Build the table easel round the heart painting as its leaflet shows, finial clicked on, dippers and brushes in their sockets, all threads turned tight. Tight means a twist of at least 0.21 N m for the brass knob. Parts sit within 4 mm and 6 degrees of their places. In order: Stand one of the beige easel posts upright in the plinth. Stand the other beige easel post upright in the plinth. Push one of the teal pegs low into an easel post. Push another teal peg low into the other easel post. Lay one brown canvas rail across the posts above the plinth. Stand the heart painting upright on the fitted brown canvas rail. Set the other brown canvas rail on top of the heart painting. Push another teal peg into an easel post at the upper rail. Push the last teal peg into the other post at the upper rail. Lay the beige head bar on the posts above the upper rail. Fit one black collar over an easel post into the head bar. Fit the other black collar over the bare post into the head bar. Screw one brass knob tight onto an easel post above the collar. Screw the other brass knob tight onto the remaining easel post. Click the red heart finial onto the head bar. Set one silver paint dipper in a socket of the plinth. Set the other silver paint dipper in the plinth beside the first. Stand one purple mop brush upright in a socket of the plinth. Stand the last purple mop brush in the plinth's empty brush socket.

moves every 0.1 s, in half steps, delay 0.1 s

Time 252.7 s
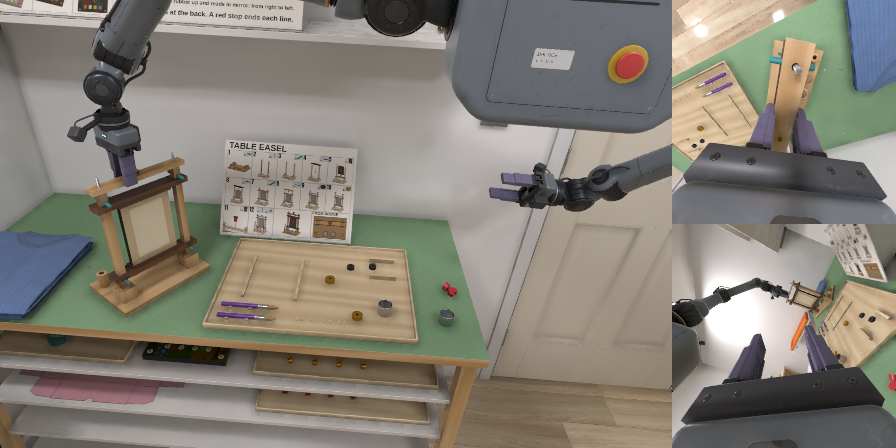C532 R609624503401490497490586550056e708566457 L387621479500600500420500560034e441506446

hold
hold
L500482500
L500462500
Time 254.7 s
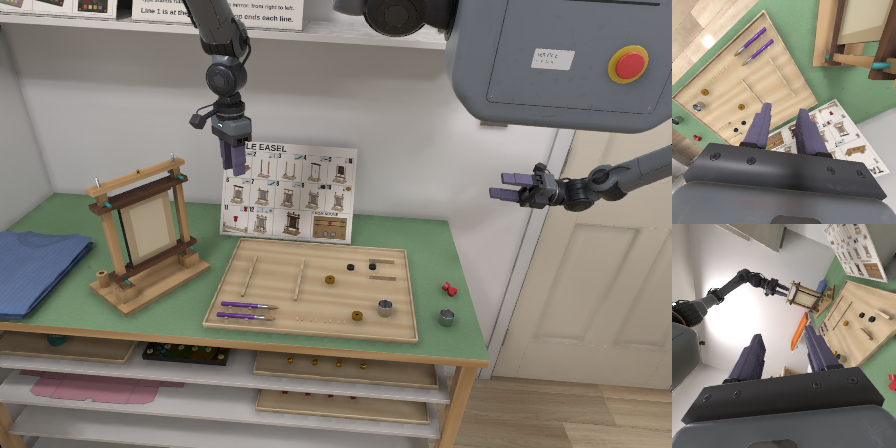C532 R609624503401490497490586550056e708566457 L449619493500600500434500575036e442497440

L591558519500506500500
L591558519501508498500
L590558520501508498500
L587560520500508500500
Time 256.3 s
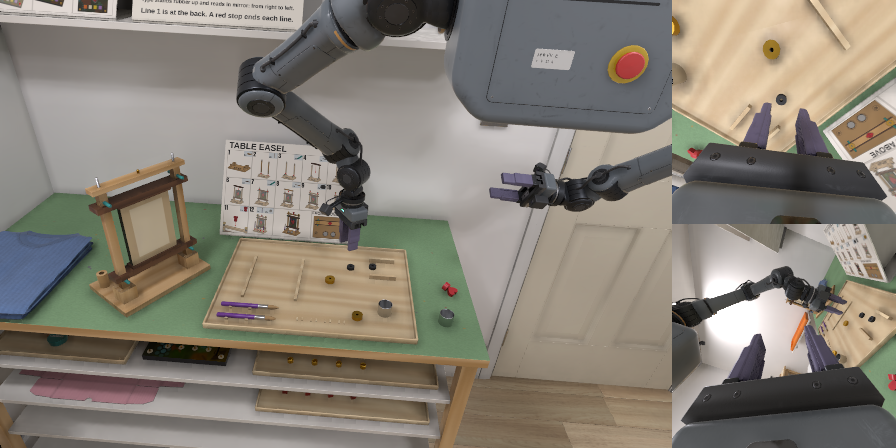C532 R609624503401490497490586550056e708566457 L519681509500600499453501588036e468565478

L505520504501502498500
hold
hold
hold
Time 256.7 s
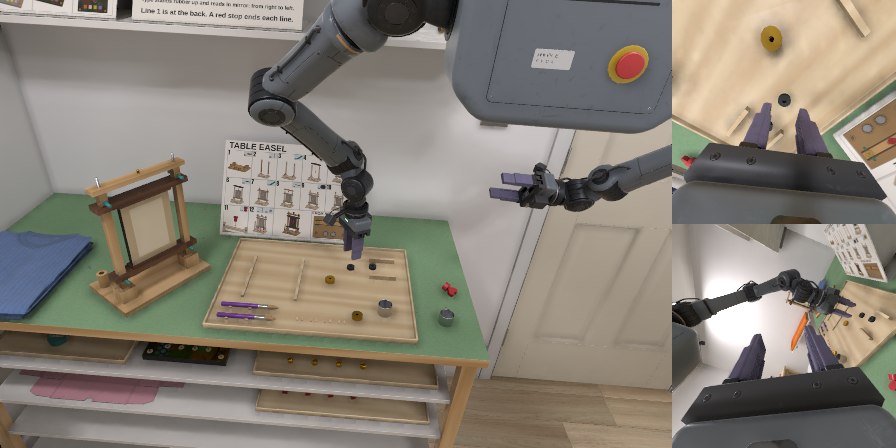C532 R609624503401490497490586550056e708566457 L522687509501600500455501589036e472568478

hold
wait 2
L498516499
L498532499502500501500
L500542497
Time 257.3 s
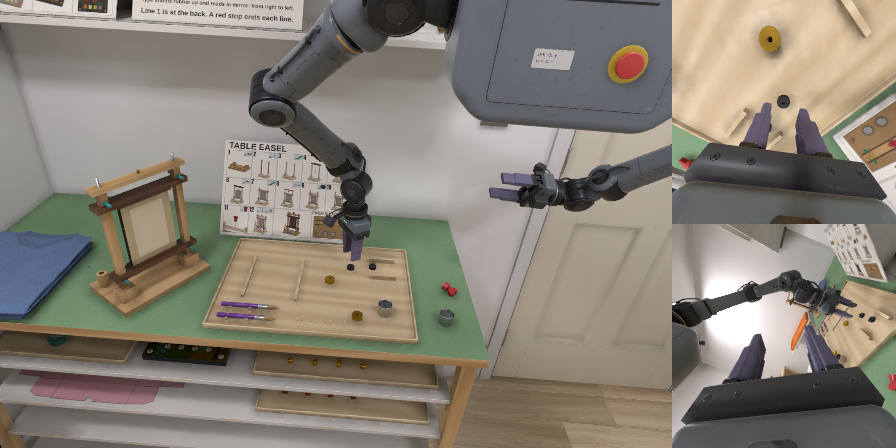C532 R609624503401490497490586550056e708566457 L521689509500600500455500589036e472569478

L501544498e528518507
L500538500e525516508
L500528503
L498516499
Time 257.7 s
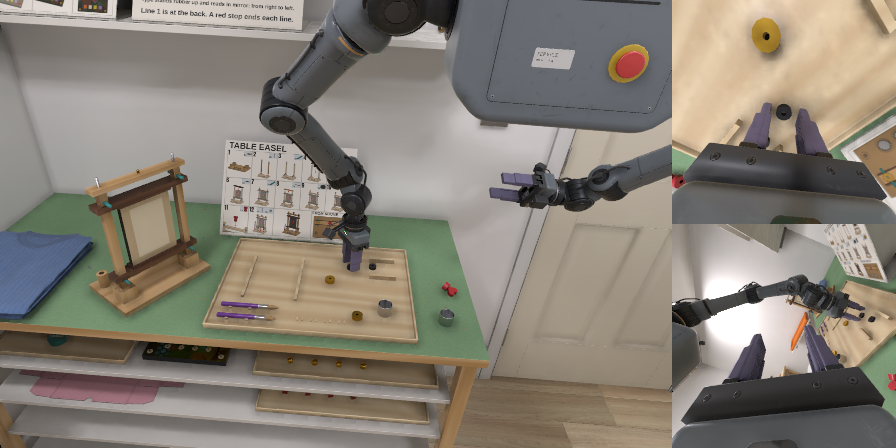C532 R609624503400490497490586550056e708566457 L521698509500600500455500589036e478573479

L500504500
hold
L500500500500500500464
L500500500
hold
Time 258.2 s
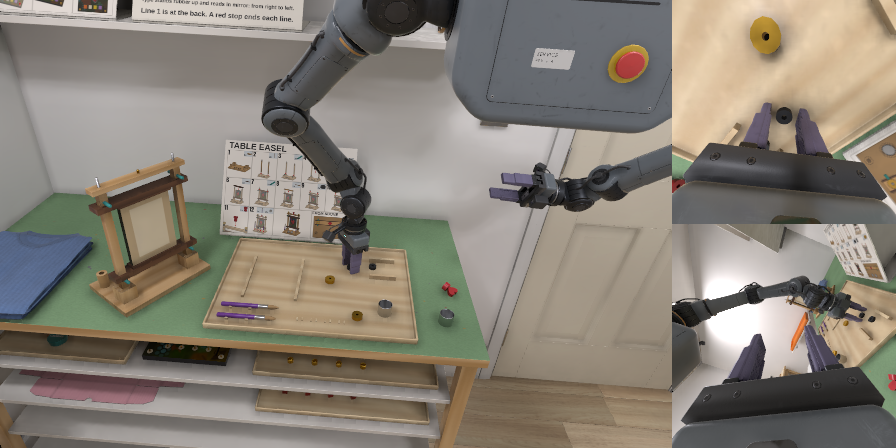C532 R609624503401490497490586550056e708566457 L521699509500600500455500589036e479574479

hold
hold
hold
hold
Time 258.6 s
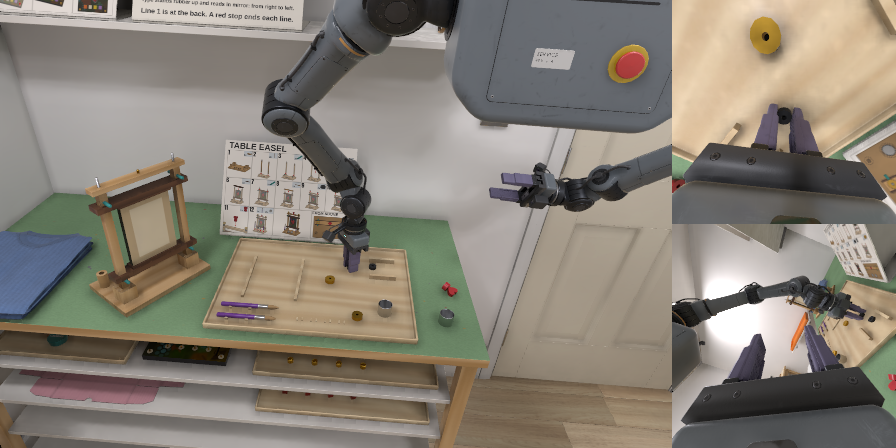C532 R609624503401490497490586550056e708566457 L521699509500600500455500589020e479574479

hold
L500484500
L500464500
L494440501
L488422498
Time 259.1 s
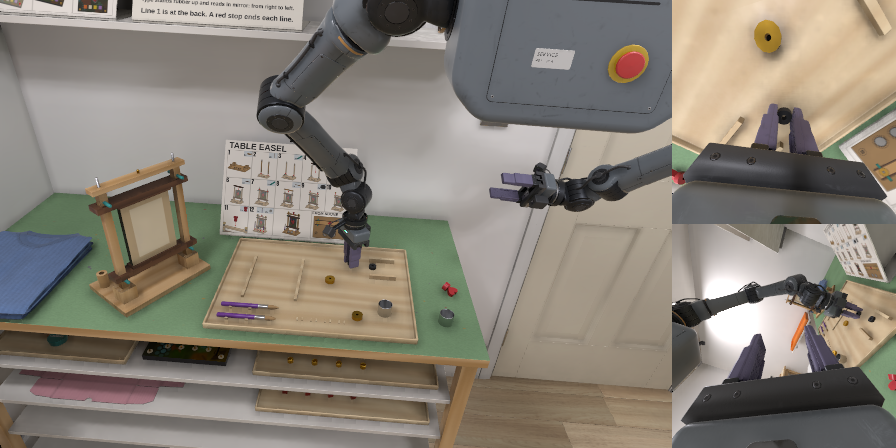C532 R609624503401490497490586550056e708566457 L521693509500600501455500589020e476572479

L466416497499502502500
L442416498
L426420498
L420426496498502499500
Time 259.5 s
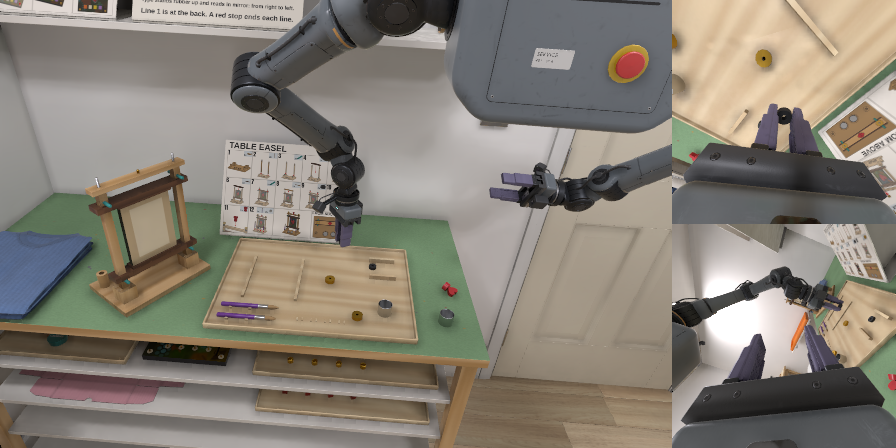C532 R609624503400490497490586550056e708566457 L512675509499600501456499590020e464561476

L419430495
L416432495
L414432496
L414434496500502500500
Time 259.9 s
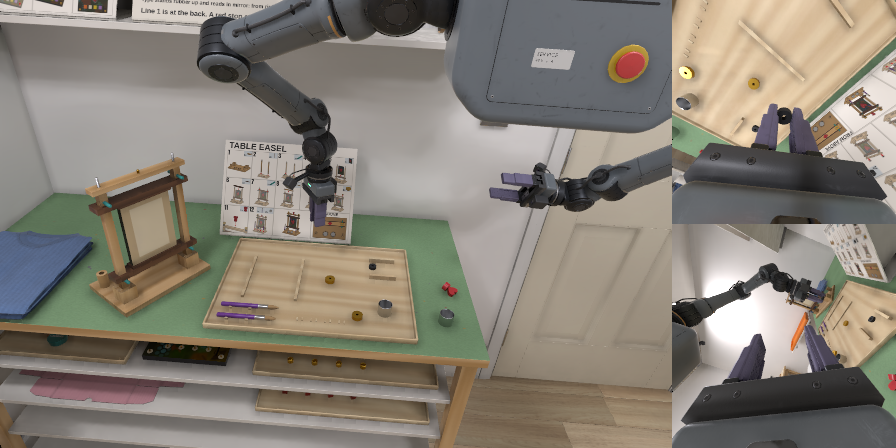C532 R609624503400490497490586550056e708566457 L494659508500600500457500590020e452545469

L414436496
L413434495
L413436495
L412438497500502500500
